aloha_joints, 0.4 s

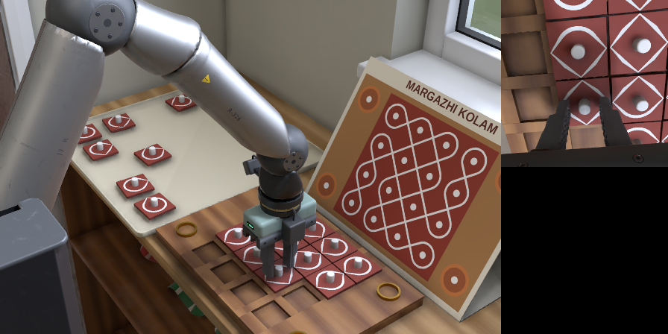R joints 79 27 -14 115 11 39 -100, 34 -454 49, 0 0 -100, -1 -100 0, 31. Torso joints 458. Camera -678 102 851, 68 -48 -56, -58 -82 0
[1.375, 0.471, -0.253, 2.015, 0.187, 0.680, -1.742, 0.28, 0.458]

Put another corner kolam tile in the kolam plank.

[1.209, 0.429, -0.246, 1.966, 0.155, 0.766, -1.546, 0.28, 0.458]
